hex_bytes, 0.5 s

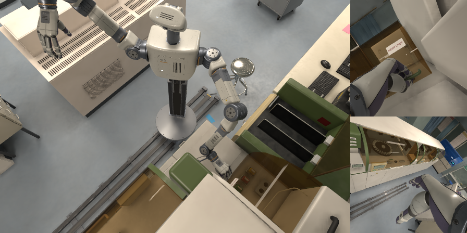R -463 652 619, 0 100 0, -17 0 -99, 96, tips 15 -12 123, 21 106 124, 4 106 125, -13 107 122, -28 104 102. L 297 1344 171, 35 74 -58, -52 66 53, 0, tips 15 -44 123, 22 -51 124, 4 -46 123, -12 -48 120, -23 -60 109. Base. Camera 2374, -1 91 41, 100 1 0

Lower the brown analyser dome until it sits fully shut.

8008008008008008000008008008008008008008008008008008008008008008007DE7FE891800800800FFF80D8007FF8008008008008008008008008007E1806804800800800
